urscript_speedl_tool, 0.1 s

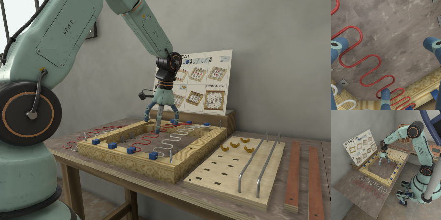R -31 205 810, -18 98 11, 10 -9 99, 125, tips 0 -70 146, 61 35 147, -61 35 146. Base. Camera 283, -1 18 98, 100 4 0

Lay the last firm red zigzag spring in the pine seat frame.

speedl(in_tool([0.121, 0.061, -0.077, 0.00, 0.00, 0.00]), a=5)
rq_move(30)
set_thumb([0.000, 0.000, 0.000])
set_index([0.000, 0.000, 0.000])
set_middle([0.000, 0.000, 0.000])
set_base([0.000, 0.000, 0.00])
